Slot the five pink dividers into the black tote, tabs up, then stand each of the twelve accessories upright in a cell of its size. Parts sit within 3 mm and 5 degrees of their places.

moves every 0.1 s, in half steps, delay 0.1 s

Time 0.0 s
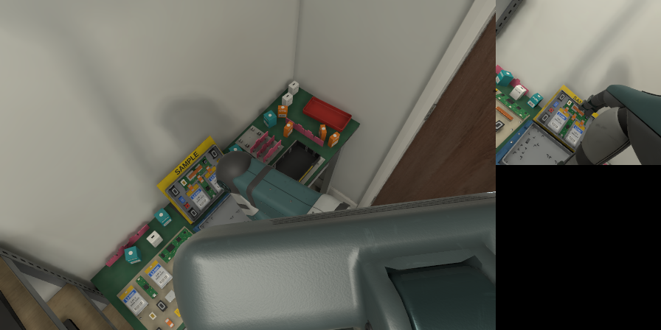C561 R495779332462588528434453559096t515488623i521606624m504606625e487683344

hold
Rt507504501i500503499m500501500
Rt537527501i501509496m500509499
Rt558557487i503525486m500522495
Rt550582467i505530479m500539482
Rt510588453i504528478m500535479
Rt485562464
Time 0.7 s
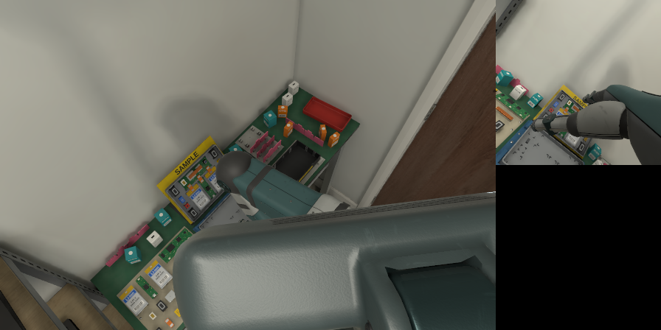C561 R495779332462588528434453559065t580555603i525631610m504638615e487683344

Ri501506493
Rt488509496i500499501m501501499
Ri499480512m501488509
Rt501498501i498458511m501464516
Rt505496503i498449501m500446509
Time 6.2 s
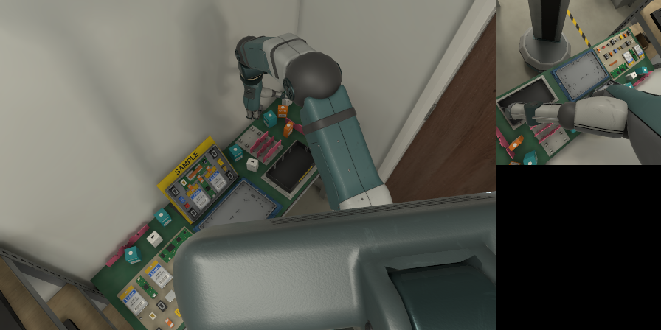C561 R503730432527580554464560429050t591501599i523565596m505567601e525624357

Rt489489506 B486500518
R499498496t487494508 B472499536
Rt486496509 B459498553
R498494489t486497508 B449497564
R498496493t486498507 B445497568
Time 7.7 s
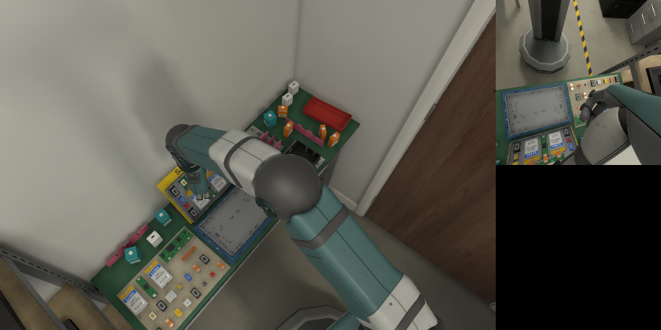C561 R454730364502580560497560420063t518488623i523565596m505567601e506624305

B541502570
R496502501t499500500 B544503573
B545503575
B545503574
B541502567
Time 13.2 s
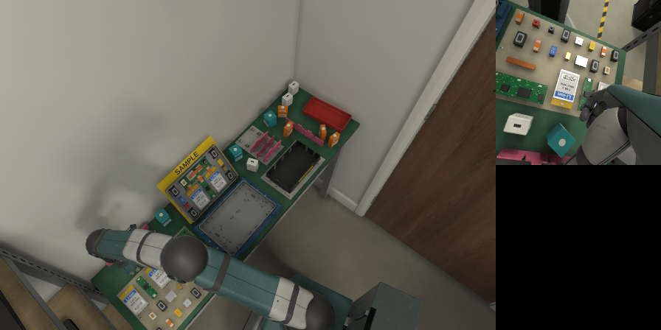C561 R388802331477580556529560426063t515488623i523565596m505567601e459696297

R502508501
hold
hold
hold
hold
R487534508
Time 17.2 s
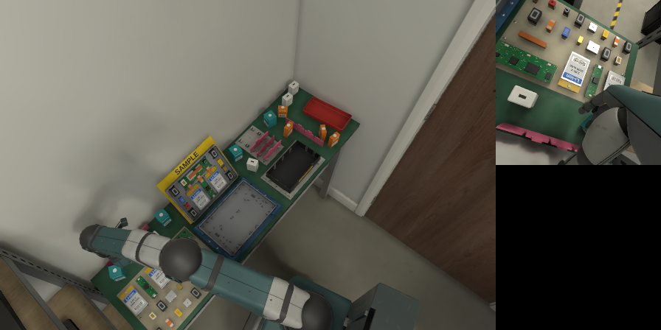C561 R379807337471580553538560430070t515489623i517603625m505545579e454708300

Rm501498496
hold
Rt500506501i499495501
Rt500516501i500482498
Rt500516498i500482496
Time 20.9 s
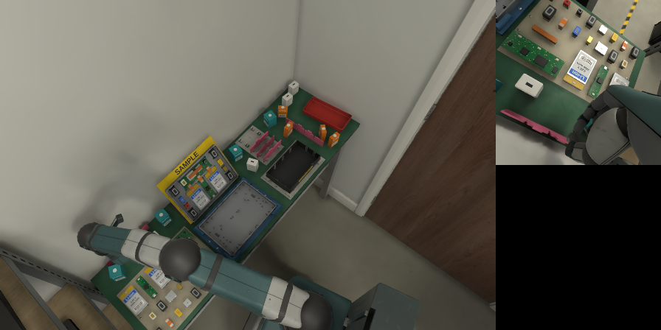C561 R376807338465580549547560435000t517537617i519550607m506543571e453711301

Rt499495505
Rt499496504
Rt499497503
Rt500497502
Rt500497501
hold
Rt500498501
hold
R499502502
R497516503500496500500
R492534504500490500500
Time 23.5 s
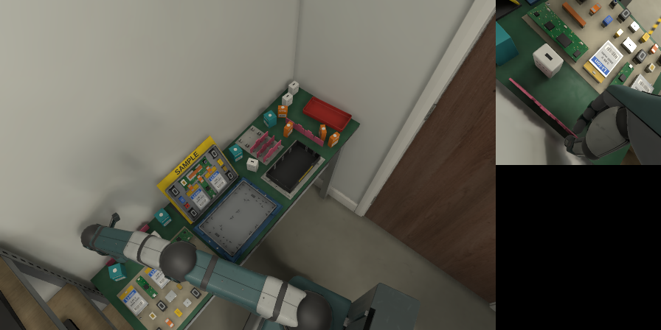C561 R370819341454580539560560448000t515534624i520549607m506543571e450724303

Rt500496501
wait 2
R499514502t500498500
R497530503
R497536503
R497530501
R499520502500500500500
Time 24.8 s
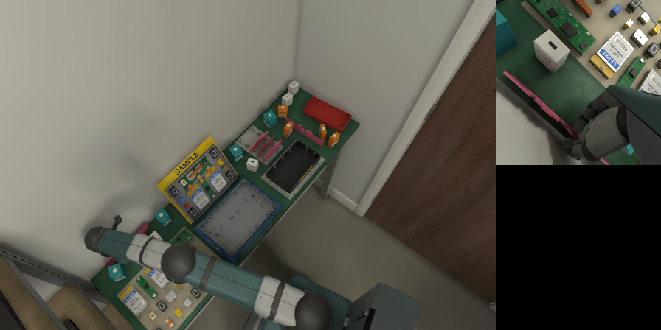C561 R369827342454580539560560448000t515533624i520549607m506543571e449732304

Rt501496500
Rt499495500
Rt501510498
Rt502510498
Rt502510498
Rt502510498
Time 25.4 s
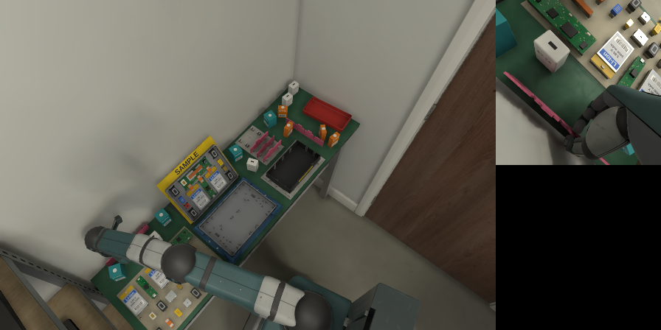C561 R369827342454580539560560448000t517538623i520549607m506543571e449732304

Rt502510498
Rt502508498
Rt501507498
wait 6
R500500500
R500498500
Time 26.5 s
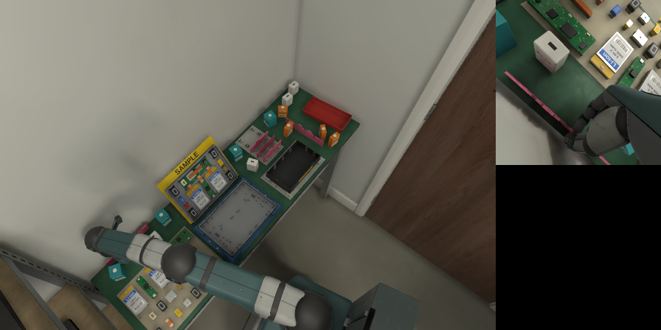C561 R369827341454580539560560448000t517540623i519551607m506543571e449731304

R497496501
R497492501
R500488500
R500478500
R500454500
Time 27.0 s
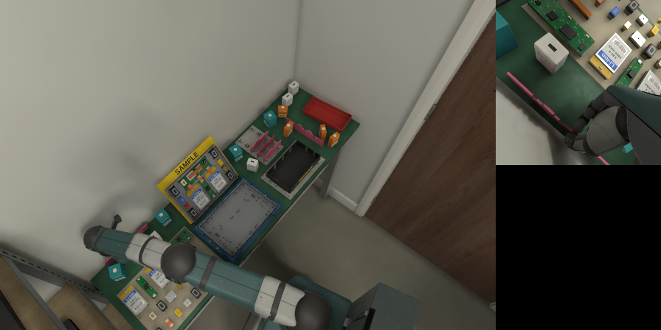C561 R369824342454580539560560448000t517541623i519551608m506543571e449730304

R500430500
R502410501
R502402501
R500398500
R502398501500502500500
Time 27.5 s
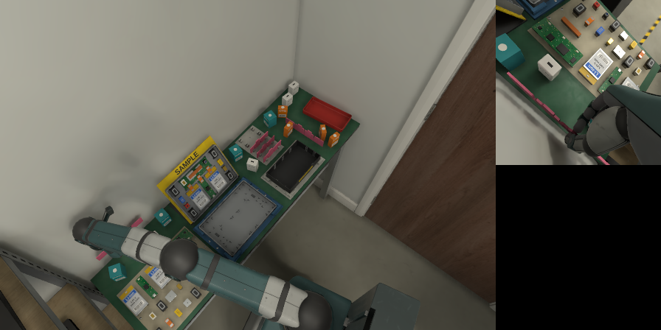C561 R369802342454580539560561448000t517541623i519551608m506543571e452716303

R513398507500506500500
R531400515500514500500
R561410530500528500500
R591426543500542500500
R613452553498552499500
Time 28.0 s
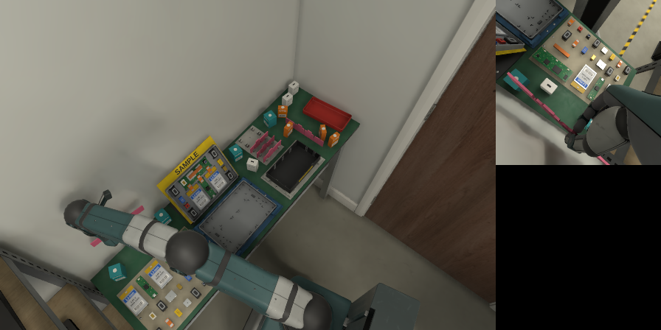C561 R381778348462579548549561438000t517541623i519551608m506543571e462696303

R620476557498556499500
R619492559498558499500
R621498560500560500500
R621500560500562500500
R620500561500564500500
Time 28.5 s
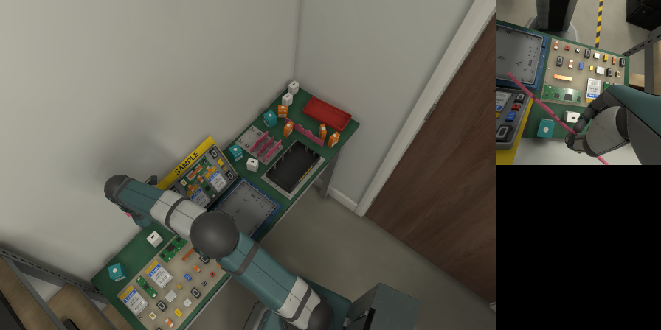C561 R413775363490579560511561422000t517541623i519551608m506543571e479681307

R619500561498564499500
R619500561498564499500
R620500563500566500500
R620498563500566500500
R620500563500568500500
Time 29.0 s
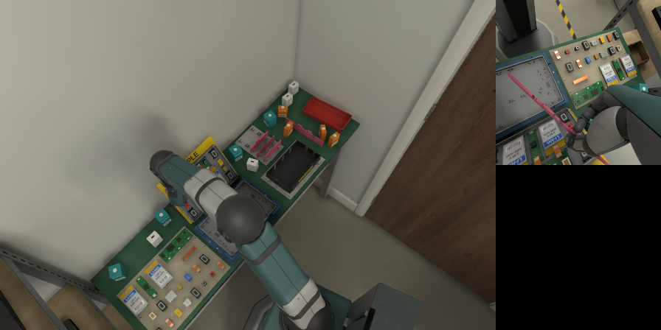C561 R446775380525579555465561429000t517541623i519551608m506543571e492676314

R619500565500570500500
R619500565500568500500
R621500566500568500500
R623498567502570501500
R623500567502570501500
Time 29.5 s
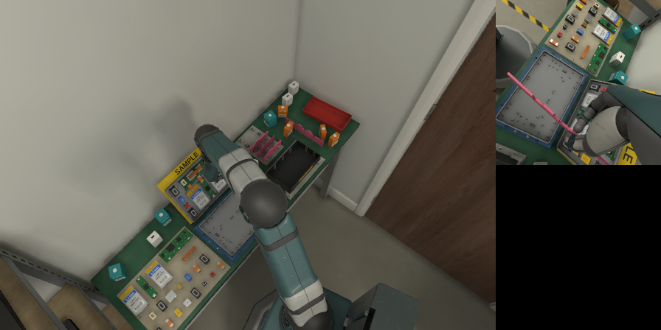C561 R479775396552580530429560463000t517541623i519551608m506543571e504676322

R623508567502570501500
R624522569500570500500
R624542569500568500500
R627562568502568501500
R625576567502566501500
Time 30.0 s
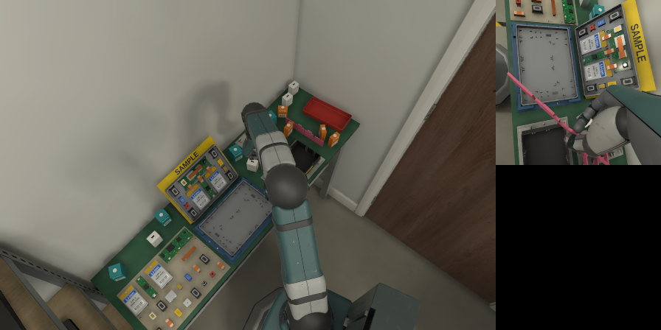C561 R511783412559580493421560513000t517541623i519551608m506543571e517686337

R625580567502564501500
R624584565502562501500
R615584560502556501500
R584578544502542501500
R549566528504524499500
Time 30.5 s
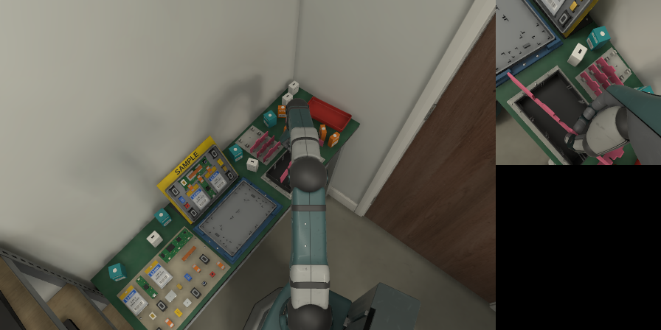C561 R540804426547581465437559551000t517541623i519551608m506543571e532708352

R521544512503510499500
R505524504
hold
R497504501
R498500499
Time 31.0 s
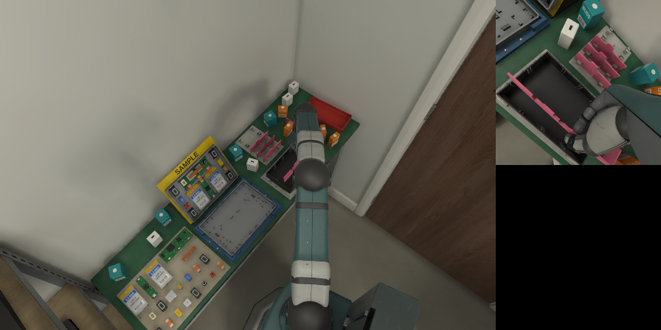C561 R543810428546581463440559554000t517541623i519551608m506543571e533714354

hold
R498500499
R499508497
R501514496496498501500
R501516496
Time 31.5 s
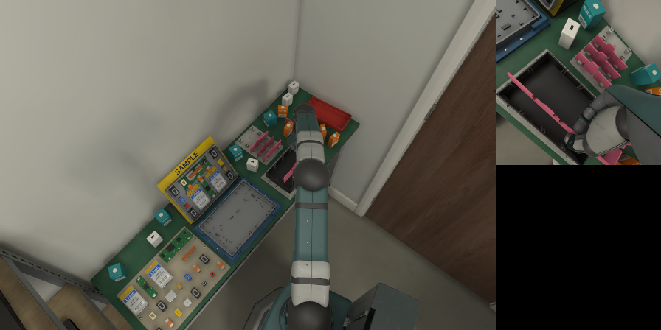C561 R543812427546581463439559553000t517541623i519551608m506543571e533715354

R501514498496498501500
R499510497
R498508499
R500506500
R500506500
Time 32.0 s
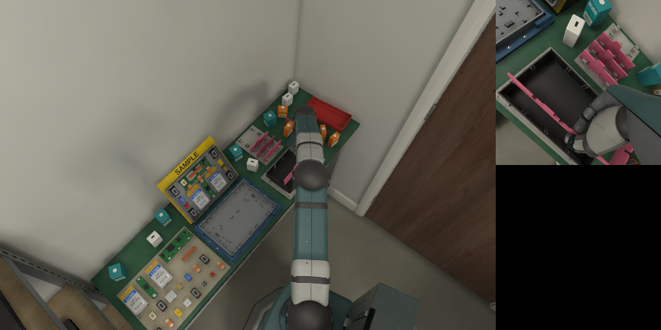C561 R543814427546580461439560551000t517541623i519551608m506543571e533717355

R500506500
R500506500
R500506500
R498506499
R498506499
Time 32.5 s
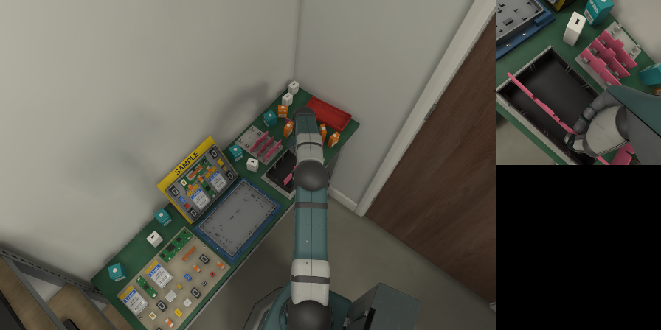C561 R543816427546580462439560551000t517541623i519551608m506543571e533718355

R499506497
R501506498
R500508500
R500510500
R500512500
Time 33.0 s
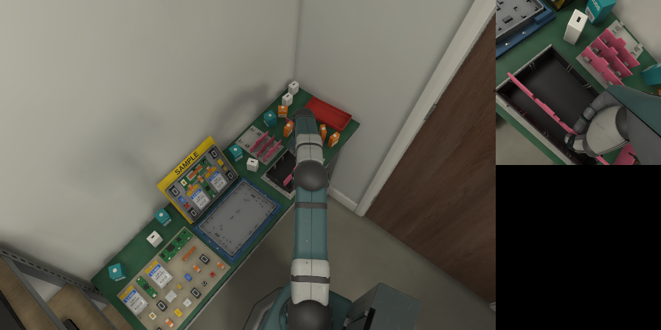C561 R543818427546580462439560551000t517541623i519551608m506543571e533719356

hold
hold
hold
R501506498
R501510496
R503514497
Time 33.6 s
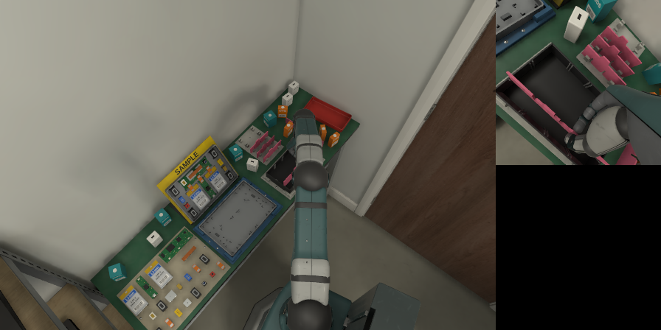C561 R543820427546580462439560551000t516541623i519551607m506543571e534721356

R503516497
R503516499
R503516499
R501512498
R500506500
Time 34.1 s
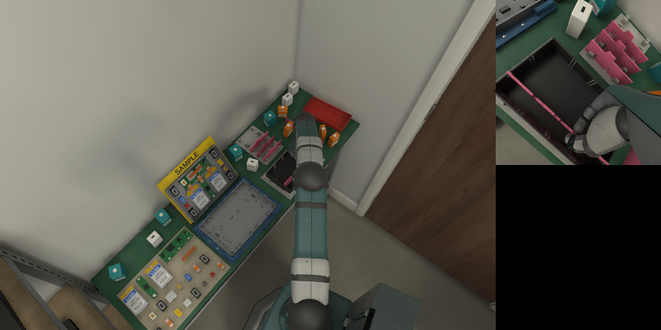C561 R544824427546580461439560551000t516541623i519551607m506543571e534723357

R500502500
hold
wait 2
Rt505495500i500499500
Ri500499500
Rt506496499i500501500
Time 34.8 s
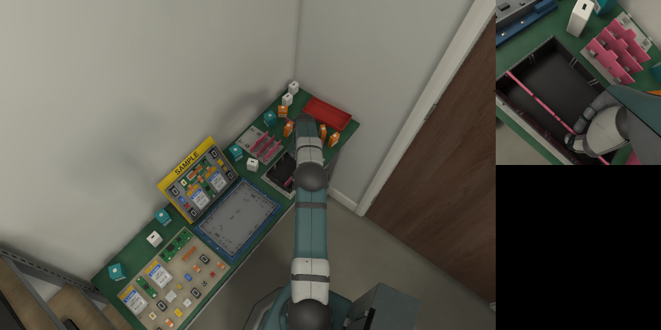C561 R544824427546580462439560551000t519539623i519550607m506543571e534723357

Rt504495500i500501500
Rt499495501
Rt496494501
hold
Rt497496500
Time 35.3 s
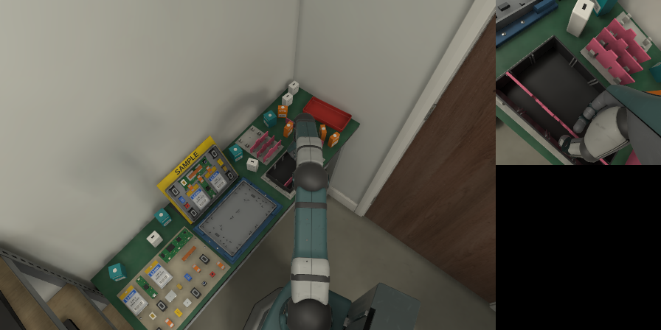C561 R544824427546580462439560551001t520531624i519551607m506543571e534723357

Rt499496500
Rt499497500
Rt499499500
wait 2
R497492501
R493480502
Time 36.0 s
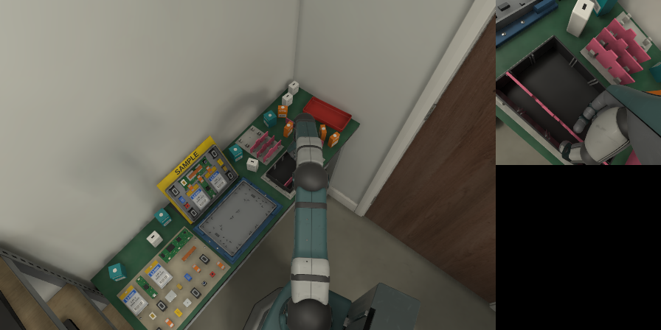C561 R544824427546580462439560551005t518527624i519551607m506543571e534723357

R481454500500498500500t499501500
R461428497
R416408492500496500500
R374400485500496500500
R344396473498496499500
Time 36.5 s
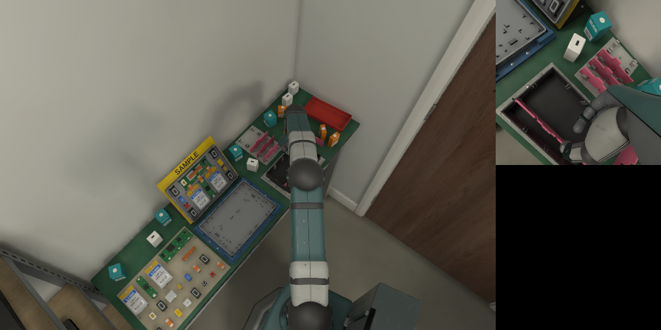C561 R527805425547580463437560550004t517528624i519551607m506543571e525709352

R334396460498494499500
R335408450500494500500
R340424442500494500500
R344452432498496499500
R348478425498496499500
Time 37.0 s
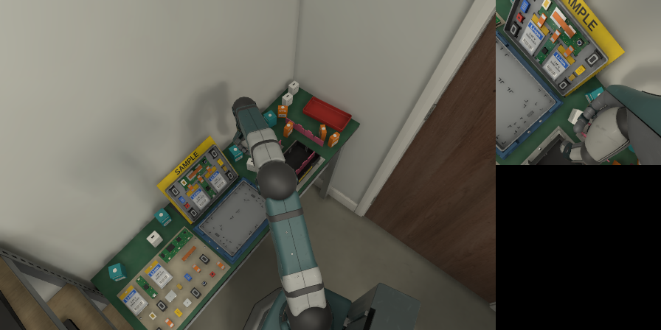C561 R486784412549580466435560547004t517528624i519551607m506543571e506693340

R355494417498496499500
R362500409500494500500
R369500401500494500500
R376500395500494500500
R386500390500496500500
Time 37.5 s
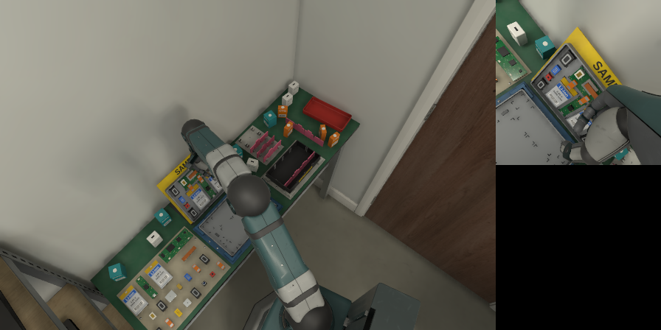C561 R450783387551580468432560543004t517528624i519551607m506543571e491688328

R394502384500496500500
R403502379500496500500
R409502374500494500500
R419500368500494500500
R429500365500496500500
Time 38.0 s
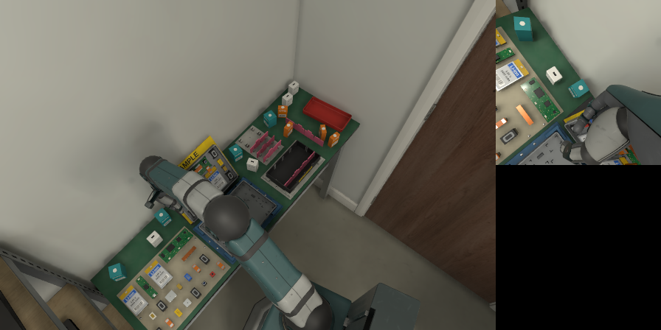C561 R425783355552580470430560539004t517528624i519551607m506543571e481683313

R440498364500496500500
R449500363500496500500
R456500359500494500500
R465500358
R476500358500496500500
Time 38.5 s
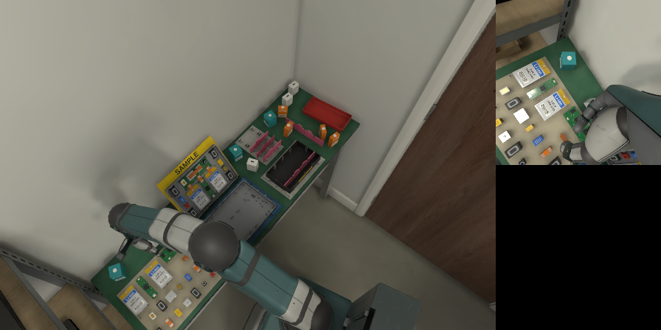C561 R412783319554580473429560536004t517528624i519551607m506543571e476678296

R484500359500496500500
R492500361500494500500
R500500362500494500500
R510500364500494500500
R518500364500496500500
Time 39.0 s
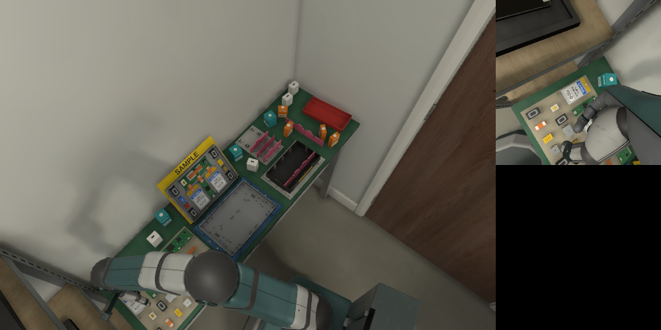C561 R411783282555580476427560532004t517528624i519551607m506543571e478674280

R525498369500496500500
R531500371500496500500
R539500376500494500500
R546500381500494500500
R555498386500496500500
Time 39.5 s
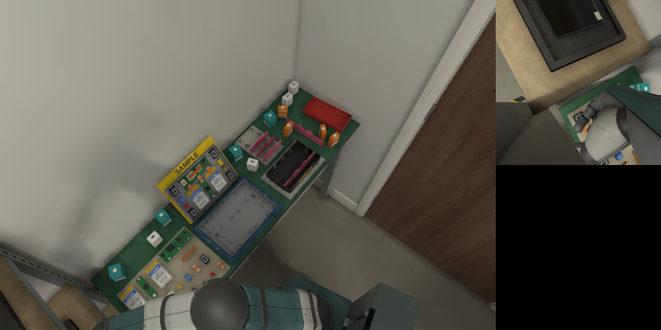C561 R418783255557579478427561530004t517528624i519551607m506543571e481671269

R503498499499500504500
hold
hold
hold
hold
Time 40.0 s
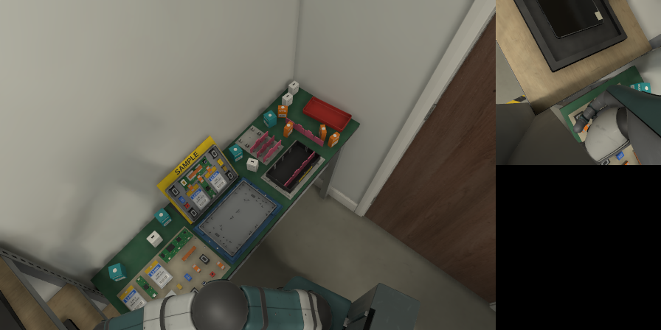C561 R418783254556580478426560530004t517528624i519551607m506543571e482671269

R499500504
R499500508
R498500518500502500500
R497500533500506500500
R495500549500508500500
